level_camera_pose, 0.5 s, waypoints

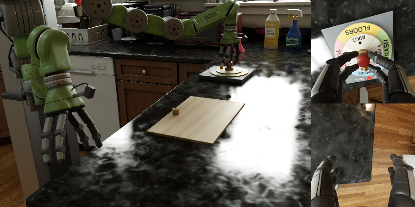R -207 366 695, 18 93 -33, -37 -24 -90, 126, tips 18 -74 147, 18 74 147, -18 74 147, -18 -74 147. L 339 410 1619, 0 100 0, -72 -1 -69, 21, tips 18 18 146, 18 -19 146, -18 -18 146, -18 18 146. Base. Camera 483, -2 35 94, 100 5 0
R448592424518593467463476410126t500500500i500500500m500500500r500500500 L585602655500600500428499431021t500500500i500500500m500500500r500500500 B500500500

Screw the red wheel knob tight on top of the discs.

L585602655500600500412500452009t500497500i500509500m500507500r500495501
